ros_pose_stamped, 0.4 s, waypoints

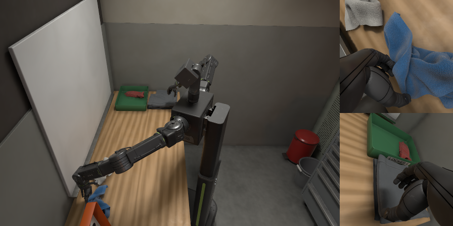R 412 -528 201, 0 0 -100, 98 -18 0, 50, tips 13 8 104, 18 71 105, 3 71 105, -11 71 102, -23 73 92. L 454 543 70, -24 52 -82, -43 70 57, 45, tips 13 -11 104, 17 -68 105, 3 -68 105, -11 -69 102, -23 -70 92. Base. Camera -266 1046 1254, 33 -74 -59, -91 -42 2
right_pose: {position: {x: 0.4125, y: -0.5279, z: 0.2015}, orientation: {x: -0.767, y: -0.642, z: 0.000, w: 0.001}}
right_gripper: {position: 0.0499}
right_thumb: {thumb_x: 0.0126, thumb_y: 0.0082, thumb_z: 0.1042}
right_index: {index_x: 0.0175, index_y: 0.0707, index_z: 0.1054}
right_middle: {middle_x: 0.0031, middle_y: 0.0706, middle_z: 0.1051}
right_ring: {ring_x: -0.0105, ring_y: 0.0711, ring_z: 0.1020}
right_little: {little_x: -0.0229, little_y: 0.0726, little_z: 0.0918}
left_pose: {position: {x: 0.4540, y: 0.5430, z: 0.0699}, orientation: {x: 0.250, y: -0.920, z: -0.297, w: 0.052}}
left_gripper: {position: 0.0448}
left_thumb: {thumb_x: 0.0126, thumb_y: -0.0105, thumb_z: 0.1044}
left_index: {index_x: 0.0175, index_y: -0.0679, index_z: 0.1050}
left_middle: {middle_x: 0.0034, middle_y: -0.0679, middle_z: 0.1049}
left_ring: {ring_x: -0.0106, ring_y: -0.0689, ring_z: 0.1020}
left_little: {little_x: -0.0232, little_y: -0.0703, little_z: 0.0917}
base: {forward: 0.0000, left: 0.0000, turn_left: 0.000}

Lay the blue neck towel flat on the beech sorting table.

right_pose: {position: {x: 0.4124, y: -0.5282, z: 0.2013}, orientation: {x: -0.767, y: -0.642, z: 0.000, w: 0.001}}
right_gripper: {position: 0.0497}
right_thumb: {thumb_x: 0.0127, thumb_y: 0.0084, thumb_z: 0.1041}
right_index: {index_x: 0.0175, index_y: 0.0705, index_z: 0.1052}
right_middle: {middle_x: 0.0031, middle_y: 0.0708, middle_z: 0.1051}
right_ring: {ring_x: -0.0105, ring_y: 0.0706, ring_z: 0.1018}
right_little: {little_x: -0.0238, little_y: 0.0722, little_z: 0.0921}
left_pose: {position: {x: 0.4504, y: 0.5413, z: 0.0684}, orientation: {x: 0.250, y: -0.920, z: -0.297, w: 0.052}}
left_gripper: {position: 0.0350}
left_thumb: {thumb_x: 0.0126, thumb_y: -0.0155, thumb_z: 0.1044}
left_index: {index_x: 0.0175, index_y: -0.0630, index_z: 0.1050}
left_middle: {middle_x: 0.0034, middle_y: -0.0629, middle_z: 0.1049}
left_ring: {ring_x: -0.0106, ring_y: -0.0639, ring_z: 0.1020}
left_little: {little_x: -0.0232, little_y: -0.0653, little_z: 0.0917}
base: {forward: 0.0001, left: 0.0000, turn_left: 0.000}
